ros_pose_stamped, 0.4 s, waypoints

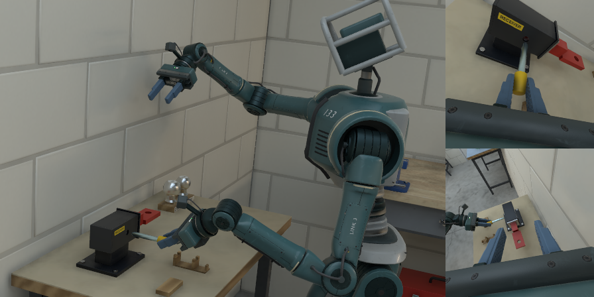R 588 -136 400, 41 71 -57, 87 -50 0, 51. L 517 188 87, 71 -43 -56, -34 -90 26, 21. Base. Camera 399 1773 733, 0 -97 -24, -100 -2 9
right_pose: {position: {x: 0.5882, y: -0.1358, z: 0.3997}, orientation: {x: -0.769, y: -0.443, z: -0.398, w: 0.233}}
right_gripper: {position: 0.0505}
left_pose: {position: {x: 0.5175, y: 0.1880, z: 0.0873}, orientation: {x: 0.877, y: -0.100, z: 0.428, w: 0.195}}
left_gripper: {position: 0.0207}
base: {forward: 0.0000, left: 0.0000, turn_left: 0.000}

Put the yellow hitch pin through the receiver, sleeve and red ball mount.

right_pose: {position: {x: 0.5882, y: -0.1359, z: 0.3997}, orientation: {x: -0.769, y: -0.443, z: -0.398, w: 0.233}}
left_pose: {position: {x: 0.5547, y: 0.1738, z: 0.0877}, orientation: {x: 0.877, y: -0.099, z: 0.429, w: 0.195}}
left_gripper: {position: 0.0096}
base: {forward: 0.0001, left: 0.0002, turn_left: 0.000}
